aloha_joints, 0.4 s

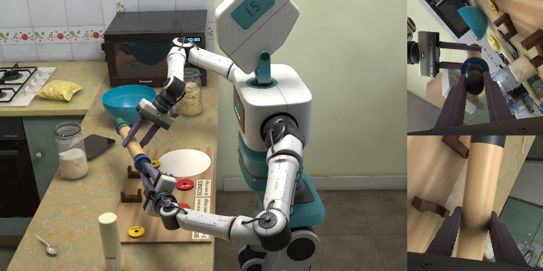R joints 106 38 -98 124 -119 72 -11, 511 -77 155, 64 17 -75, 72 19 67, 43. L joints 42 67 -58 108 -11 39 138, 462 105 160, 25 -97 0, 47 12 -88, 27. Torso joints 390. Base. Camera 413 1594 1074, -8 -88 -47, -99 11 -4
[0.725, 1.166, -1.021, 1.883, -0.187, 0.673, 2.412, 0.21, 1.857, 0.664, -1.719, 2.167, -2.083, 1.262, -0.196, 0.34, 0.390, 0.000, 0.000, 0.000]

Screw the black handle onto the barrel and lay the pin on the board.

[0.565, 1.116, -0.804, 1.886, -0.366, 0.702, 1.608, 0.00, 1.879, 0.618, -1.685, 2.045, -1.872, 1.299, -0.324, 0.26, 0.391, 0.000, 0.000, 0.000]
